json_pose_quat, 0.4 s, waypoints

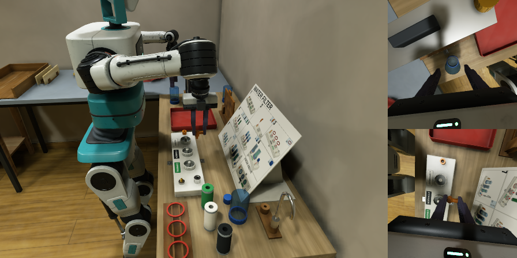R 360 -90 113, 0 4 -100, 100 3 0, 32. L 267 437 131, 0 0 -100, -23 -97 0, 76. Base. Camera 260 -941 648, 8 85 -52, 100 -9 0
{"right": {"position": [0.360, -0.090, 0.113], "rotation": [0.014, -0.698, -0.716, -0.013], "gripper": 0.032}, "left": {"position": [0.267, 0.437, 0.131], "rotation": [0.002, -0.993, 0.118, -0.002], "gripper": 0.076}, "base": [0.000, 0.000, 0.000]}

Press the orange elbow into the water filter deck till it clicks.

{"right": {"position": [0.324, 0.001, 0.097], "rotation": [0.016, -0.698, -0.716, -0.015], "gripper": 0.021}, "left": {"rotation": [0.001, -0.993, 0.118, -0.002]}}
